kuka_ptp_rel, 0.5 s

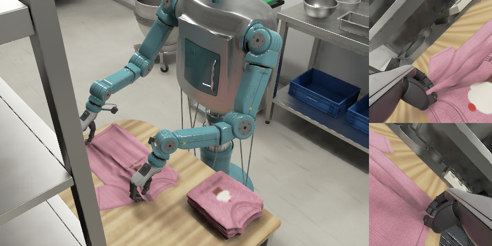R joints 34 12 -25 78 8 -64 23, 588 -189 814, 1 0 -100, 100 0 1, 7, tips 17 41 120, 20 60 123, 4 66 123. L joints 34 13 -25 77 8 -64 23, 590 190 813, 1 0 -100, -100 0 -1, 7, tips 17 -41 120, 20 -60 123, 5 -66 123. Torso joints 342. Base. Camera 1082 957 1848, -52 -58 -62, -74 67 0

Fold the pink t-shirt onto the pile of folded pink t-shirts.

R: PTP_REL {A1 -0.03, A2 -0.02, A3 0.00, A4 -0.50, A5 0.02, A6 0.48, A7 -0.08}
R: GRIP(18.3)
R: SET_thumb({thumb_x -1.7, thumb_y -11.6, thumb_z 4.6})
R: SET_index({index_x 0.3, index_y 6.6, index_z 2.7})
R: SET_middle({middle_x 0.1, middle_y 0.4, middle_z 1.1})
L: PTP_REL {A1 0.09, A2 -0.09, A3 -0.02, A4 -0.55, A5 0.00, A6 0.39, A7 -0.06}
L: GRIP(17.9)
L: SET_thumb({thumb_x -1.0, thumb_y 13.6, thumb_z 4.7})
L: SET_index({index_x 0.4, index_y -5.7, index_z 2.7})
L: SET_middle({middle_x 0.0, middle_y 0.7, middle_z 1.0})
